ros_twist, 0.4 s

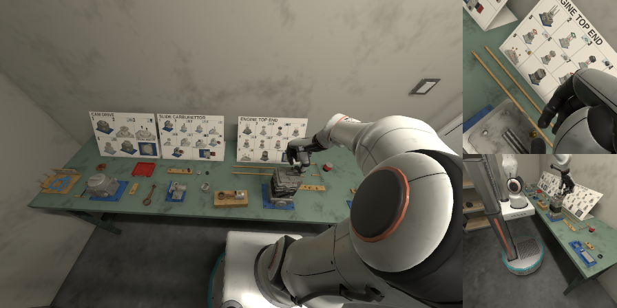R 454 -111 1046, -22 -7 -97, 93 27 -23, 6, tips 24 47 154, 25 87 157, 9 62 105, -14 57 94, -30 56 84. Base. Head 3 49. Camera 18 160 1634, 65 3 -76, 5 -100 0

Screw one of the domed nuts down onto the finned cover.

twist: {linear: {x: 0.005, y: -0.007, z: 0.004}, angular: {x: 0.01, y: 0.00, z: 0.70}}
gripper: {position: 0.006}
thumb: {thumb_x: 0.000, thumb_y: 0.000, thumb_z: 0.000}
index: {index_x: 0.000, index_y: 0.000, index_z: 0.000}
middle: {middle_x: 0.000, middle_y: 0.000, middle_z: 0.000}
ring: {ring_x: 0.000, ring_y: 0.000, ring_z: 0.000}
little: {little_x: 0.000, little_y: 0.000, little_z: 0.000}
cmd_vel: {linear: {x: 0.000, y: 0.000}, angular: {z: 0.000}}
head: {pan: 0.00, tilt: 0.00}
